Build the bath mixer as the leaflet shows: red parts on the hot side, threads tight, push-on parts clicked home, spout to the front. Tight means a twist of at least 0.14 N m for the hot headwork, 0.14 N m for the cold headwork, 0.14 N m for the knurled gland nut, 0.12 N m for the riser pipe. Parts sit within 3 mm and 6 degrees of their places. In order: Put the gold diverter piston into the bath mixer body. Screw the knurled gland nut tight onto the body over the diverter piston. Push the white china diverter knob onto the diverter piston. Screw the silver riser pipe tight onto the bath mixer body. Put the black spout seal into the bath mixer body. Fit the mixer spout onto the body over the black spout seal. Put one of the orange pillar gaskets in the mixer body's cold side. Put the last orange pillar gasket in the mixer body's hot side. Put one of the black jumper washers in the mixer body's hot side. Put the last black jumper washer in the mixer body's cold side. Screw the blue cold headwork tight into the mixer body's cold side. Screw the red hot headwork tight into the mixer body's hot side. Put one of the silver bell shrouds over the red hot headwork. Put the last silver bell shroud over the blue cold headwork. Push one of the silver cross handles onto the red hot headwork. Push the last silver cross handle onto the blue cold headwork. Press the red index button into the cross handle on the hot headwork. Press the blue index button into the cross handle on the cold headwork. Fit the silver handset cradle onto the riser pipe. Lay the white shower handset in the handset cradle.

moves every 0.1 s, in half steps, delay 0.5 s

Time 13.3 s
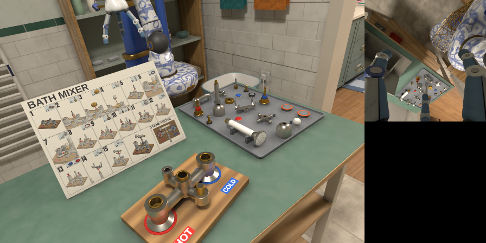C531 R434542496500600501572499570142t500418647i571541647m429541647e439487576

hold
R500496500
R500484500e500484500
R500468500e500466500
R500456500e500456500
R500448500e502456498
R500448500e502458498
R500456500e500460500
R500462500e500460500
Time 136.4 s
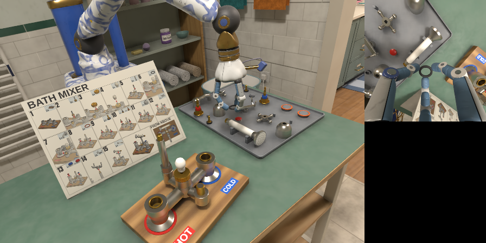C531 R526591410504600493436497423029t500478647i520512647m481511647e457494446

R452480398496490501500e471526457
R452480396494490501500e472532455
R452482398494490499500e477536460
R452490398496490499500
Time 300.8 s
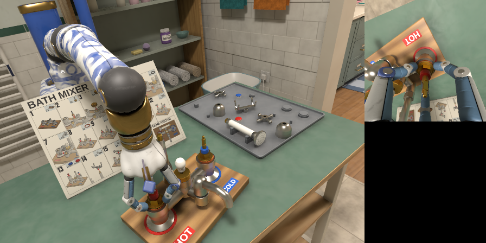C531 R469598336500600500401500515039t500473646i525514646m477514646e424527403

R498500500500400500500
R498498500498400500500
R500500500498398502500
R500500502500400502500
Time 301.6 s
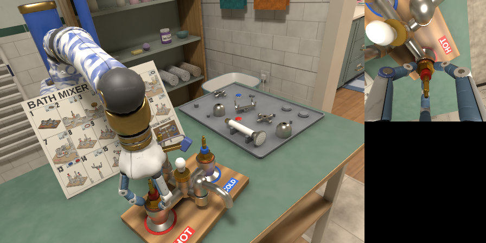C531 R469598336500600500480500402040t500472646i525514646m477514646e422527402

R500500502500436500500
R500498500500460502500t500504500i496498500
R500500500t500504500i496498500m503498500
R500502502500498500500t500504500i496498500m503498500
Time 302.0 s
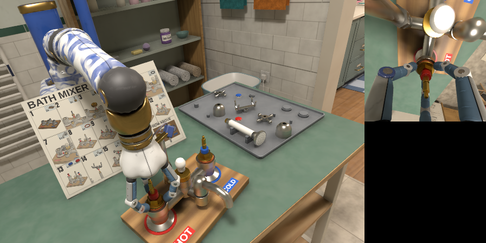C531 R469598336500600500554500416040t500472646i525514646m477514646e422528402

Rt500504500i496498500m503498500
Rt500504500i496497500m501500500
R500500500500502500500t500504500i495497500m499500500
R500500500500520500500t500504500i499499500
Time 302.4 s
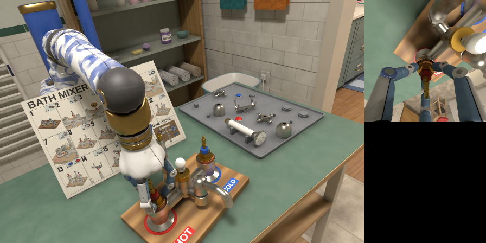C531 R469598336500600500587500451033t500476646i521512646m479512646e421529401

R500502498500544500500t500506497i490494495m510494496
R500502498500572500500t500514492i479489487m521488489
R500502498500594500500t500522487i470484479m529483481
R498502500500606500500m529483481
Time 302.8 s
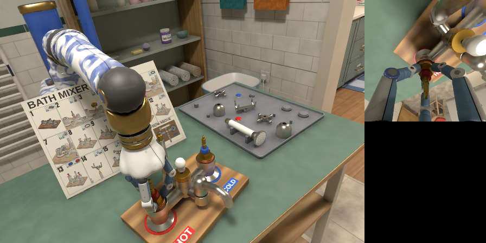C531 R469598336500600500588500452027t500481646i519511647m480511647e421529401

R498502500500608500500
R498502500500608500500i468485479
R500502500500608500500
R500502500502608500500
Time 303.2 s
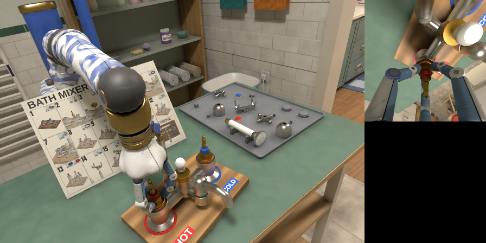C531 R469598336500600500569500428026t500482646i520509647m481511646e422529402

R500502500502608500500
R500502500500606500500
R498502500500606500500
R498502500500606498500
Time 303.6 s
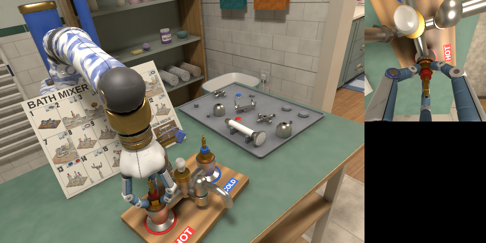C531 R469598336500600500497500400025t500482646i521507647m483512646e422527402

R498500500502606498500
R500500498502590500500
R500500498500570500500
R498500498500544500500
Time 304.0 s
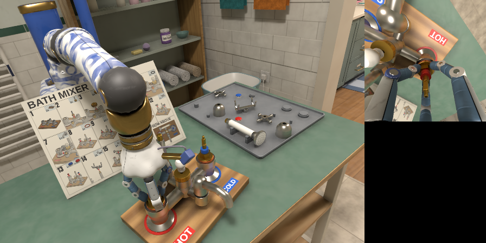C531 R469598336500600500425500434025t500482646i522507647m483512646e423528403

hold
hold
Ri465490479m522479482
Rt500517490i469492483m518482486
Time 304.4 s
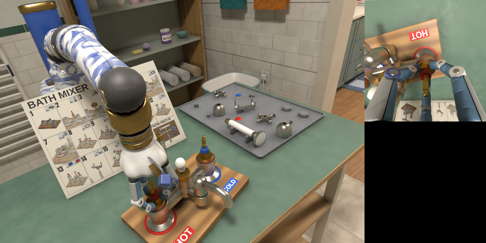C531 R469598336500600500400500502026t500482646i523505647m485514646e424528403

Rt500504496i483500493m504490495
Rt500492500i497508499m491498501
Rt500489501i501511500m488500501
Rt500489501i503512500m487500501
Rt500494501i504508501m491500501
Rt500499500i501504500m497499500
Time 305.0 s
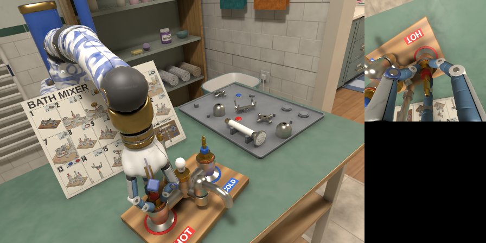C531 R469598336500600500402500520027t500482646i525502647m488517645e424528403

R500498500t500499500i502502500m497500500
R500478500497500496500t500493500i507504500m494503500
R500450500493500495500t500490500i509505500m491505500e481426508
R498418502493500495500e480422512
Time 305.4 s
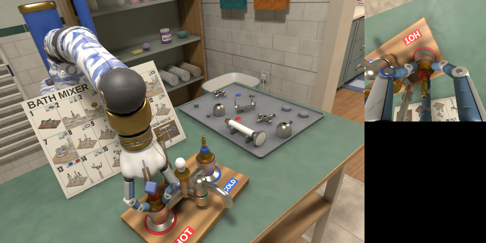C531 R468598335500600500402500521039t500472647i524511646m478516646e424528403

R501394504495500495500e485432515
R508388521498496498500e494440522
R517398541502490502500
R529428570505484505500
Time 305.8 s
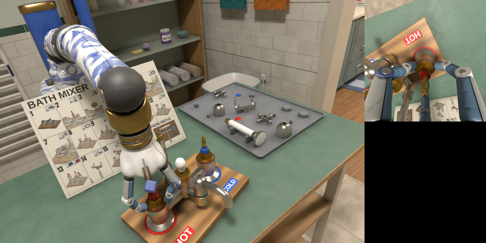C531 R469597335501600499402501521048t500468647i527516646m473516646e424525403

R540470594508478507500
R545502607505474505500
R545522607502474502500
R543530608500476500500
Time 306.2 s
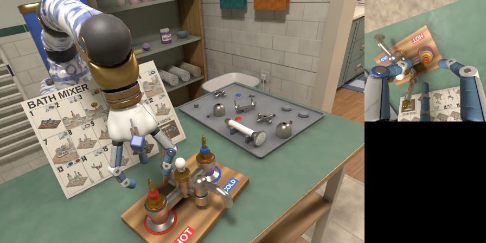C531 R469576337504600495402505520064t500460647i534520647m465520646e420509407

R545532607500476500500
R545532607500474500500
R545532607500474500500e511480534
R542532606500476500500
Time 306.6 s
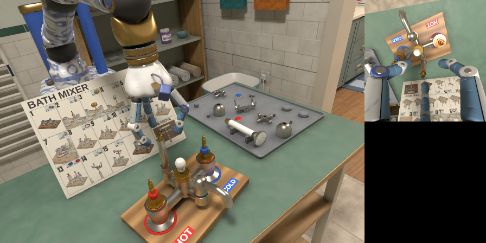C531 R477568356501600498400501504064t500460647i535520647m465520646e422496416

R545534607500474500500
R547532609500474498500
R545532607500476498500
R543532608498476500500
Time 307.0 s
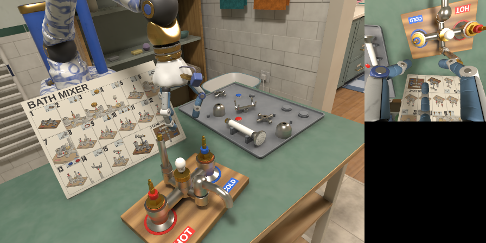C531 R487575379501600498401501485064t500460647i535520647m465520646e425487427

R543532608498476500500
R545532607500474500500
R545532607500474500500e536520533
R545534607498474498500e536524535
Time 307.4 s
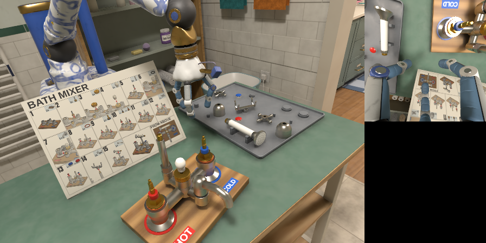C531 R497582402502600497406501467064t500460647i535520646m465520646e429485435

R543536608498476498500
R539540598500478500500
R534544583500480500500
R524546556500486498500
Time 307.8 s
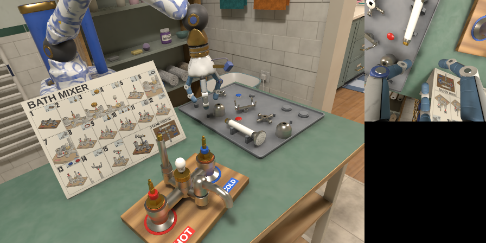C531 R507589425502600496413500450064t500460647i535520646m465520646e436487443

R513546532500492498500
R505530513
hold
hold
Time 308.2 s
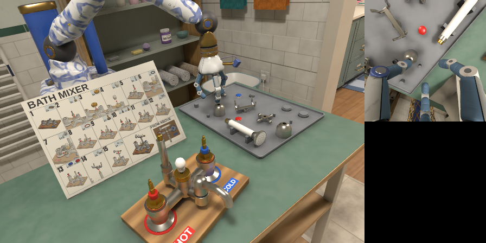C531 R516597448503600495424499435064t500460647i535520646m465520646e445493452

hold
hold
R500500500
R500506500
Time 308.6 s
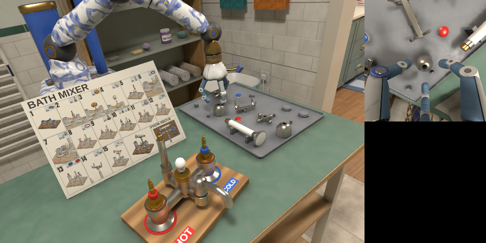C531 R520606456503600495429499430064t500460647i535520646m465520646e450499456

R500520500498500502500
R498536500
R498548500
R498550498
R500538500500500500500
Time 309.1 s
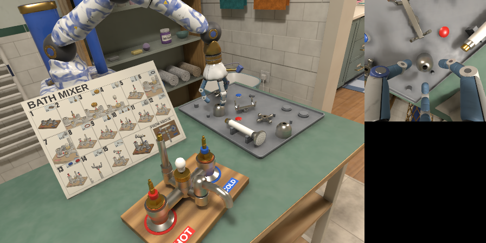C531 R520606456503600495429499430064t500460647i535520646m465520646e450499456

R500524500
R500510500
hold
Rt500502500i499499500m501500500
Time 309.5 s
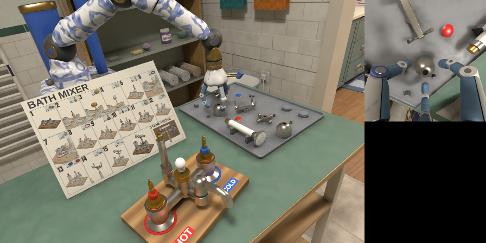C531 R520614456502600495429498430064t500460647i535520646m465520646e452504457

Rt500505500i496498500m504498501
Rt500505500
Rt500505500i496498500
Rt500505500i496498500m504497500
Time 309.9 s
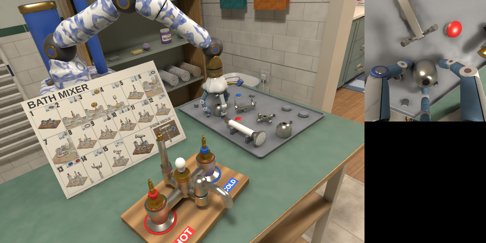C531 R520619456502600495429498430064t500460647i535520646m465520646e454507457

Rt500505500i496498500m505497500
Rt500505500i496498500m505497500
Rt500505500i496497500m505497500
Rt500500499i501500500m505497500
Rt500499500i501500500m505497500
